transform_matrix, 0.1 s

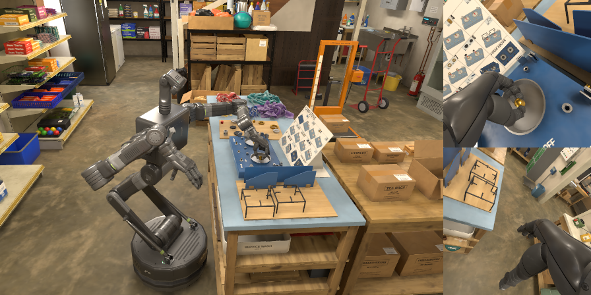R 392 -402 242, 0 0 -100, 99 17 0, 96, tips 15 -12 123, 21 106 124, 4 106 125, -13 107 122, -28 104 102. L 521 191 73, 0 -1 -100, -95 -31 0, 12, tips 16 -35 123, 23 -62 125, 6 -62 125, -10 -41 64, -22 -39 58. Base. Camera 919 -1264 962, -35 80 -49, 91 42 3
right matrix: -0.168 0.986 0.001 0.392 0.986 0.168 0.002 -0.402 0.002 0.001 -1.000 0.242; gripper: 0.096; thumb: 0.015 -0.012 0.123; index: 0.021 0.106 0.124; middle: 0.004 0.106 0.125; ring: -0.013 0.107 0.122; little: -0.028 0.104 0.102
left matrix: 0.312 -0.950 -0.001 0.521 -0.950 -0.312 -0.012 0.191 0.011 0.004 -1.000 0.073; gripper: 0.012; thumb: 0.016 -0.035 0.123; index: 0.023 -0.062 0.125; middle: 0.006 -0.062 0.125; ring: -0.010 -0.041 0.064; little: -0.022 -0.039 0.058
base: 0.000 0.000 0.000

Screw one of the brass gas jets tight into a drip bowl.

right matrix: -0.168 0.986 0.001 0.392 0.986 0.168 0.003 -0.403 0.003 0.001 -1.000 0.241
left matrix: 0.436 -0.900 0.000 0.522 -0.900 -0.436 -0.001 0.190 0.001 0.000 -1.000 0.073; gripper: 0.013; thumb: 0.015 -0.034 0.124; index: 0.024 -0.063 0.125; ring: -0.010 -0.041 0.066; little: -0.022 -0.039 0.059
